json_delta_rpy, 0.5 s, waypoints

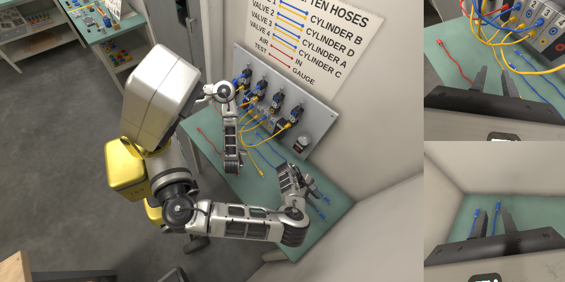R 566 -303 109, 48 -63 -62, -82 -57 -6, 31. L 364 61 131, 43 67 -61, 82 -57 -4, 33. Base. Camera 110 -379 986, 16 51 -84, 93 -37 -5

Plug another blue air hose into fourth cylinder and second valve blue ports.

{"right": {"position": {"x": 40.2, "y": -55.3, "z": -61.2}, "rotation": {"roll": -2.2, "pitch": 2.8, "yaw": -9.4}}, "left": {"position": {"x": 8.6, "y": -22.7, "z": -63.0}, "rotation": {"roll": -1.6, "pitch": -1.7, "yaw": 5.4}}, "base": {"forward": 0.1, "left": 0.0, "turn_left": 0.0}}
